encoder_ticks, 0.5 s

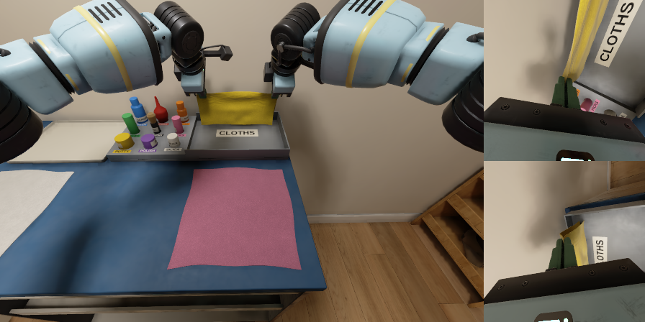R joints 138 12 -103 57 -96 66 -42, 756 -101 138, 56 0 -83, -83 0 -56, 2. L joints 134 15 -94 58 77 -71 -43, 756 117 139, 55 0 -84, -84 -1 -55, 2. Torso joints 335. Base. Head 0 45. Camera 219 0 387, 71 0 -71, 0 -100 0
3615,2185,874,2699,951,2802,1576,2,3569,2215,976,2710,2923,1242,1558,2,335,0,0,2048,2047,2560

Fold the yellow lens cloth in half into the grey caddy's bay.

3634,2244,834,2863,922,2785,1690,0,3560,2281,965,2874,2883,1234,1664,0,335,0,0,2048,2047,2560
